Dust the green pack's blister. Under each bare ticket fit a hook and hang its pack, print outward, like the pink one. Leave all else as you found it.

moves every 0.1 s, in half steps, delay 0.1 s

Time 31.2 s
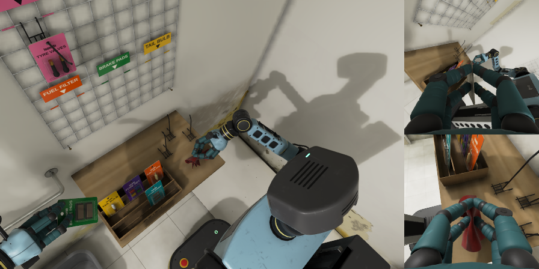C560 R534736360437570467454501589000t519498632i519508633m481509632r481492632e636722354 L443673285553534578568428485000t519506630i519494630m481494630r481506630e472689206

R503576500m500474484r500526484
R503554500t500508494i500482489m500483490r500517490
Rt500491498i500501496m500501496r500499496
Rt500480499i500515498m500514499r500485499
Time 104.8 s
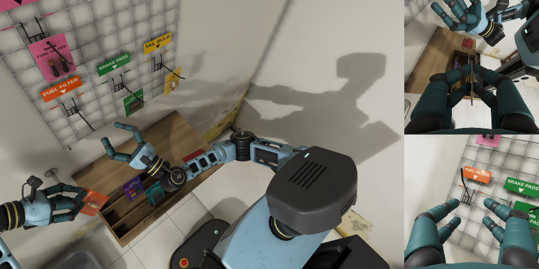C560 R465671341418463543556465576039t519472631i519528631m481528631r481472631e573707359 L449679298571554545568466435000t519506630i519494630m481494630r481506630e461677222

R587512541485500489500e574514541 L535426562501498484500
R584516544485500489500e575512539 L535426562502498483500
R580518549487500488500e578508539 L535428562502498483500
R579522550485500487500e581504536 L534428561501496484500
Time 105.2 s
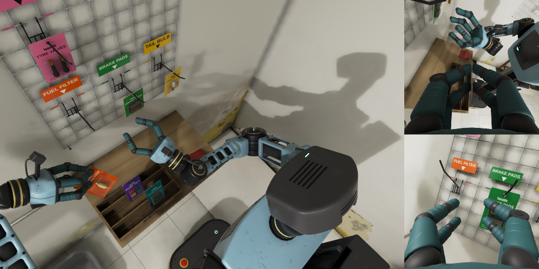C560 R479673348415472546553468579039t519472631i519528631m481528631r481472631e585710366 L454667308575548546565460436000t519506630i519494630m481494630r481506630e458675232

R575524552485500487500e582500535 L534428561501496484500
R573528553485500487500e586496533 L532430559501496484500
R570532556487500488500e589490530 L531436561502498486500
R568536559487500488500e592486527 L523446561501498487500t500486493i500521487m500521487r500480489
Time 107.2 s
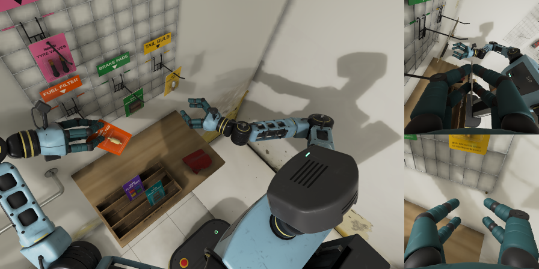C560 R519705392414515549546481587039t519472631i519528631m481528631r481472631e643695376 L459651331580535549560450437000t519506630i519494630m481494630r481506630e458669254

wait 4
R500500497 L501498496
hold
hold
hold
L501500499
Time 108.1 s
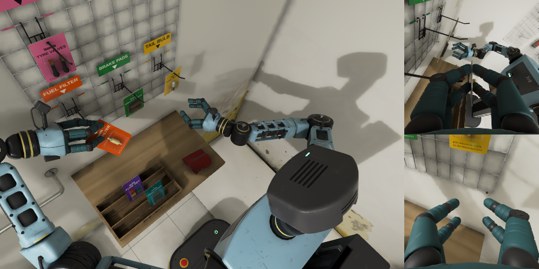C560 R519706392414514549546481587039t519472631i519528631m481528631r481472631e642696376 L458651331580535549560450437000t519506630i519494630m481494630r481506630e458669254

R501498499
hold
L500502503
L496510507
L492516515
L487518518
L485518519500500506500
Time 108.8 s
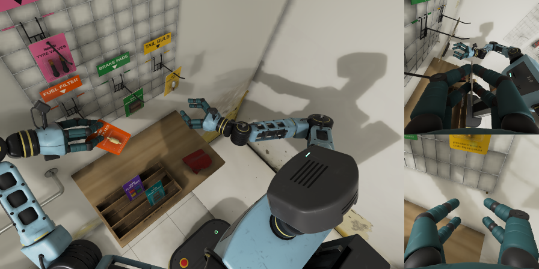C560 R519705392414514549546481587039t519472631i519528631m481528631r481472631e642696376 L458652332580535549560450437000t519506630i519494630m481494630r481506630e459669255

L485518519502502513500
L485516519505504524500
L485514519509506538500
L482512519512508549500
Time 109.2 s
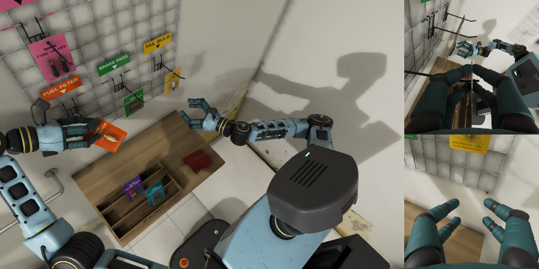C560 R519705392414514549546481587039t519472631i519528631m481528631r481472631e642696376 L455656335579539548562454436000t519506630i519494630m481494630r481506630e459667259

L481510523512508557500
L480506525513506560500
L479506526511502562500
L481504521511500550500
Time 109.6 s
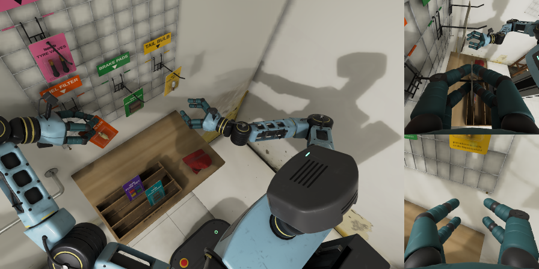C560 R519705392414514549546481587039t519472631i519528631m481528631r481472631e642696376 L451658339567557548569478431000t519506630i519494630m481494630r481506630e461662263

L489504512507500534500
hold
hold
hold
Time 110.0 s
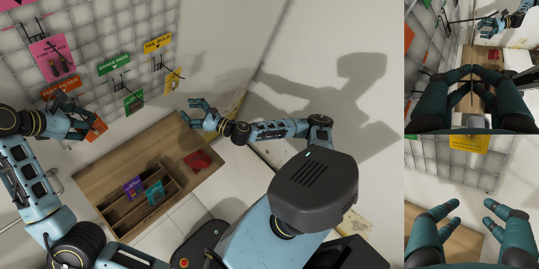C560 R519705392414514549546481587039t519472631i519528631m481528631r481472631e642696376 L448659342552569551571497430000t519506630i519494630m481494630r481506630e461660263

Lt500489495i500516491m500516491r500485493
Lt500496499i500506498m500506498r500495498
Lt500501500i500499500m500499500r500501500
Lt500503500i500497500m500497500r500503500
Lt500505499i500495499m500495499r500505499
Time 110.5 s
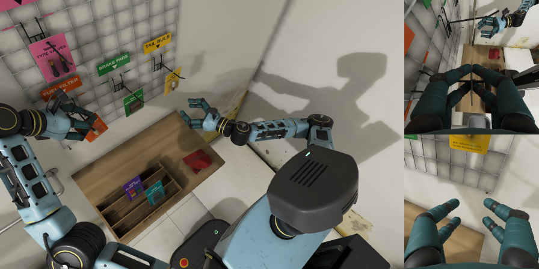C560 R519705392414514549546481587039t519472631i519528631m481528631r481472631e642696376 L448659342552569551571498430000t519507631i519493631m481493631r481507631e461660262

Lt500506500i500494500m500494500r500506500
hold
hold
hold
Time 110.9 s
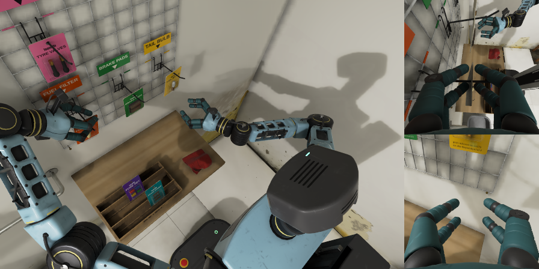C560 R519705392414514549546481587039t519472631i519528631m481528631r481472631e642696376 L448659342552569551571498430009t519513631i519487631m481487631r481513631e461660262

hold
L501496496
L492486488
L482472478
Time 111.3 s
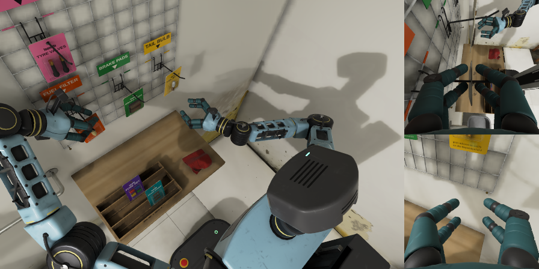C560 R519705392414514549546481587039t519472631i519528631m481528631r481472631e642696376 L448659342552569551571498430011t519514631i519486631m481486631r481514631e461660262

L473462470
L469456460t500507500i500493500m500493500r500507500
L471466443499496501500t500514500i500486500m500486500r500514500
L474480425499492501500r500513500
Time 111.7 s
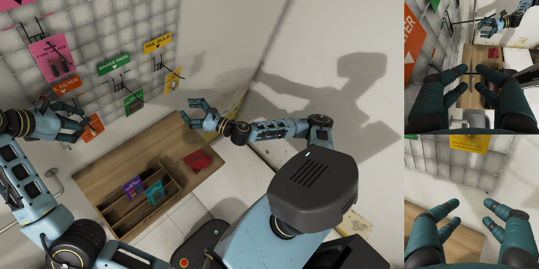C560 R519705392414514549546481587039t519472631i519528631m481528631r481472631e642696376 L444654339552569551571498430014t519515631i519485631m481485631r481515631e462655263

L485504410496488502500e476530413
L494524403496486502500i500496500
L504538404496484502500
L510542406496484502500
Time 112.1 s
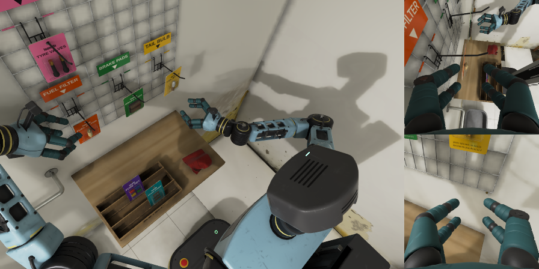C560 R519705392414514548546481587039t519472631i519528631m481528631r481472631e642696376 L440653326548570553575498434039t519528631i519473631m481473631r481527631e458658252

L511544407496486502500
L511544407496486502500
L510544409496486502500
L509544410496486502500
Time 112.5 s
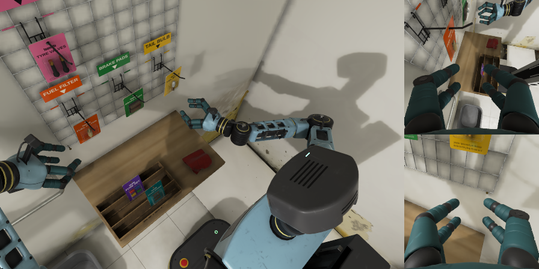C560 R519705392414514548546481587039t519472631i519528631m481528631r481472631e642696376 L441660311542571556581498441039t519528631i519472631m481472631r481528631e458666232

L509544410494486500500
L509542413496486502500
L509542413496486502500
L509538416496486502500
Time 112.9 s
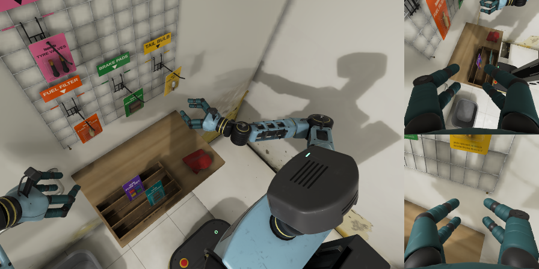C560 R519705392414514548546481587039t519472631i519528631m481528631r481472631e642696376 L442668296537573558586497449039t519528631i519472631m481472631r481528631e463668214

L507528439497490500500
hold
hold
hold
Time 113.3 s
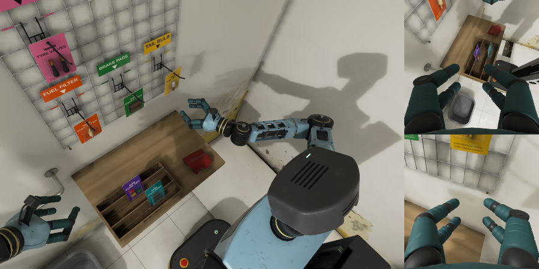C560 R519705392414514548546481587039t519472631i519528631m481528631r481472631e642696376 L443673285532574559589498455039t519528631i519472631m481472631r481528631e471664200

hold
hold
hold
hold
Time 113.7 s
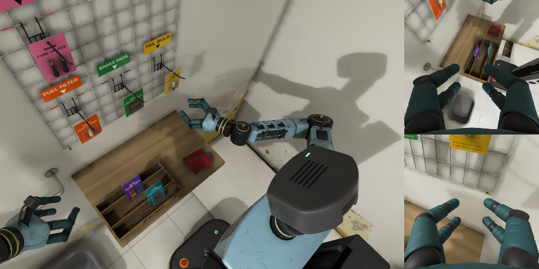C560 R519705392414515549546481587039t519472631i519528631m481528631r481472631e642696376 L443673285532574559589497455039t519528631i519472631m481472631r481528631e471664200

hold
hold
hold
hold
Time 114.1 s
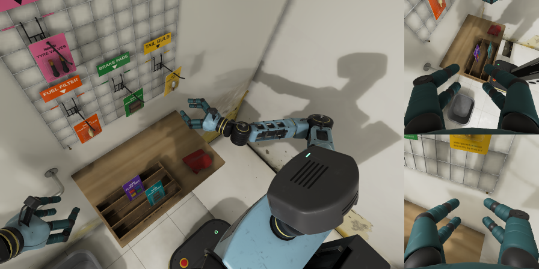C560 R519705392414515549546481587039t519472631i519528631m481528631r481472631e642696376 L443673285532574559589497455039t519528631i519472631m481472631r481528631e471664200

hold
hold
hold
hold
